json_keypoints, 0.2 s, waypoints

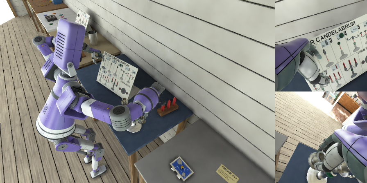R 348 -403 202, 0 0 -100, -99 16 0, 26, tips 15 24 125, 24 65 126, 6 65 126, -10 40 66. L 381 265 252, 4 -34 -94, -100 -9 -1, 37, tips 15 -11 124, 15 -82 125, 6 -44 74, -10 -40 66. Base. Camera -16 -898 1035, 40 59 -70, 82 -57 -1
{"right": {"points": [348.4, -402.2, 321.7, 370.8, -406.3, 201.7, 325.8, -399.1, 201.7], "thumb": [14.7, 24.4, 124.8], "index": [23.7, 65.1, 125.9], "middle": [6.0, 64.7, 126.1], "ring": [-9.8, 40.4, 65.8]}, "left": {"points": [376.5, 305.4, 365.0, 352.8, 262.1, 252.0, 409.4, 267.2, 252.5], "thumb": [15.2, -11.0, 123.9], "index": [15.5, -82.0, 125.5], "middle": [6.4, -43.8, 74.3], "ring": [-10.0, -39.9, 65.8]}, "base": [0.0, 0.0, 0.000]}

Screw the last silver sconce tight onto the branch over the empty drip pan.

{"right": {"points": [348.4, -402.2, 320.7, 362.7, -405.9, 200.7, 333.9, -399.4, 200.7], "thumb": [15.8, 38.4, 120.8], "index": [22.7, 59.1, 123.9], "middle": [6.0, 58.7, 123.1], "ring": [-9.8, 40.4, 63.8]}, "left": {"points": [376.4, 305.2, 364.8, 352.7, 261.9, 251.8, 409.4, 267.0, 252.3], "thumb": [15.1, -11.1, 123.9], "index": [15.5, -82.1, 125.5], "middle": [6.4, -43.8, 73.8], "ring": [-10.0, -40.5, 65.0]}, "base": [0.1, 0.0, 0.000]}
